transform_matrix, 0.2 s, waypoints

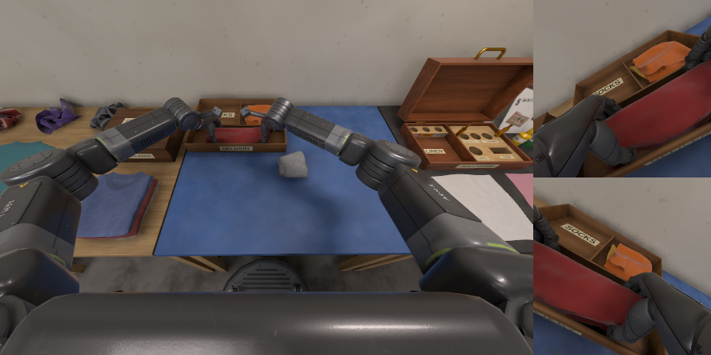R 630 14 32, 0 19 -98, 100 0 0, 60, tips 15 7 124, 21 83 125, 4 82 125, -13 77 122, -27 79 109. L 629 200 31, 0 -19 -98, -100 0 0, 59, tips 15 -8 125, 21 -82 125, 4 -82 126, -13 -81 122, -27 -80 109. Base. Head 0 54. Camera 84 1 554, 55 0 -84, 0 -100 0
right matrix: -0.002 1.000 0.004 0.630 0.981 0.002 0.193 0.014 0.193 0.004 -0.981 0.032; gripper: 0.060; thumb: 0.015 0.007 0.124; index: 0.021 0.083 0.125; middle: 0.004 0.082 0.125; ring: -0.013 0.077 0.122; little: -0.027 0.079 0.109
left matrix: -0.004 -1.000 -0.002 0.629 -0.981 0.004 -0.192 0.200 0.192 0.001 -0.981 0.031; gripper: 0.059; thumb: 0.015 -0.008 0.125; index: 0.021 -0.082 0.125; middle: 0.004 -0.082 0.126; ring: -0.013 -0.081 0.122; little: -0.027 -0.080 0.109
base: 0.000 0.000 0.000
head: 0.000 0.951

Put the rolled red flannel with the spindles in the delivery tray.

right matrix: -0.007 1.000 0.000 0.631 0.981 0.007 0.191 0.014 0.191 0.001 -0.982 0.031; gripper: 0.057; thumb: 0.015 0.009 0.124; index: 0.021 0.081 0.125; middle: 0.004 0.080 0.125; ring: -0.013 0.075 0.122
left matrix: -0.001 -1.000 0.003 0.629 -0.981 0.000 -0.194 0.200 0.194 -0.003 -0.981 0.030; gripper: 0.056; thumb: 0.015 -0.009 0.125; index: 0.021 -0.082 0.126; middle: 0.004 -0.080 0.125; ring: -0.012 -0.078 0.122; little: -0.027 -0.079 0.109
head: 0.004 0.942
